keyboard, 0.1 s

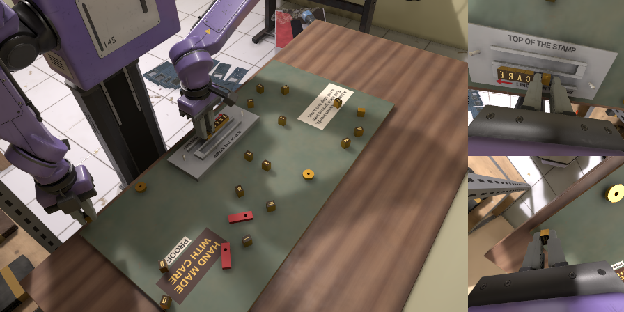R -367 628 390, 0 100 0, 90 0 43, 13. L -123 628 626, 0 100 0, -62 0 -78, 19. Camera 687, -6 76 65, 100 8 0

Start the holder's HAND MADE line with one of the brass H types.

R> d19 r3 w14 i1 q2 x7 L> d12 r1 w12 q4
